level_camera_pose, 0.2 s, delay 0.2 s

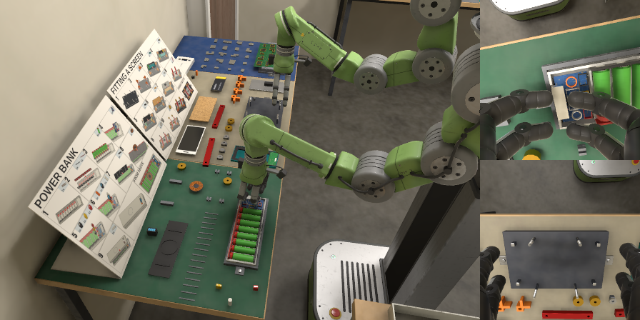R 157 761 1150, 0 100 0, -15 0 -99, 126, tips 18 -74 147, 18 74 147, -18 74 147, -18 -74 147. L 51 867 748, 0 100 0, -38 0 -93, 13, tips 18 15 130, 18 -15 130, -18 -14 130, -18 15 130. Base. Camera 899, 1 69 72, 100 -1 0
R539690538500600500485500401126t500500500i500500500m500500500r500500500 L513717437500600500462500407013t500500500i500500500m500500500r500500500 B500500500

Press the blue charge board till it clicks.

L513717437500600500410500456014t501500500i500499501m500499501r500500501
